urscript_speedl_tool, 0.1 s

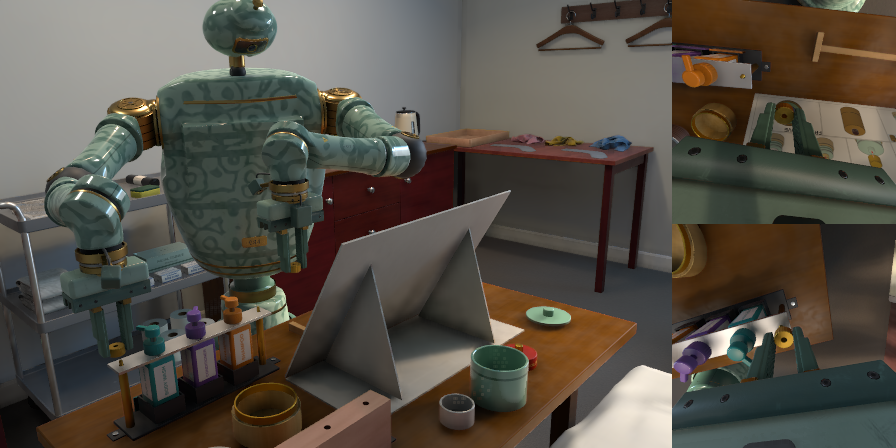R -342 389 787, 0 100 0, -75 0 -66, 23. L -90 345 998, 0 100 1, 80 0 60, 23. Base. Camera 534, -1 27 96, 100 4 0

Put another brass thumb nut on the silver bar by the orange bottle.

speedl(in_tool([0.000, 0.000, 0.000, 0.00, 0.00, 0.00]), a=5) # right
rq_move(212) # right
speedl(in_tool([0.055, -0.187, 0.051, 0.01, 0.01, -0.62]), a=5) # left
rq_move(212) # left
set_base([0.000, 0.000, 0.00])
